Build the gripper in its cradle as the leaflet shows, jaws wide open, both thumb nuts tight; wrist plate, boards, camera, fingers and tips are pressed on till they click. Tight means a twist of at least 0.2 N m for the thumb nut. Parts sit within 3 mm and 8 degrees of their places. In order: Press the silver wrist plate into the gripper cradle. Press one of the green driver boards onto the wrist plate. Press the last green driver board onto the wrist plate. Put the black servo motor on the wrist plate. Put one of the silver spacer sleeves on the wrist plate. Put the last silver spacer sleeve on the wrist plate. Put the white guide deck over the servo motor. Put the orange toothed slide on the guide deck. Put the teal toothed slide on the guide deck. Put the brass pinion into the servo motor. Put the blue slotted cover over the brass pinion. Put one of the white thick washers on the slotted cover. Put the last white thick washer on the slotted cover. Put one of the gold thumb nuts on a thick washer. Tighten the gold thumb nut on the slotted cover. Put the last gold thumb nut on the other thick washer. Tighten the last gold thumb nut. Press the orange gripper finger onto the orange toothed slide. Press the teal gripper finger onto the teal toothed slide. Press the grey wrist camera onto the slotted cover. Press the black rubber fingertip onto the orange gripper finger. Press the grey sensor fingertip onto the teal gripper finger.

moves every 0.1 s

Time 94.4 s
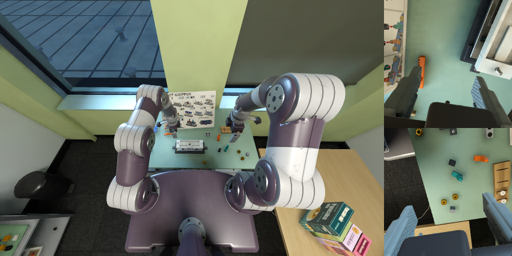C558 R554653342500600500499500600094e551543295 L468703372500600499510499400072e463585338 E500558

L460521526501496501500
L469521520501497501468
L482519511
L491515505
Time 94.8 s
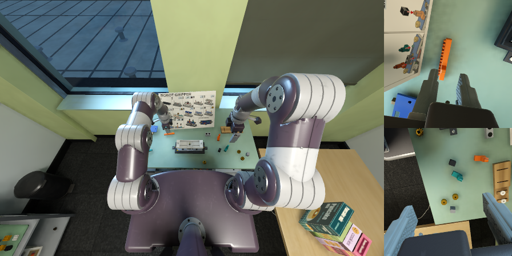C558 R554653342500600500499500600094e551543295 L455712380500600499514499401028e455596342 E500558

L497508501
L499502500
hold
hold
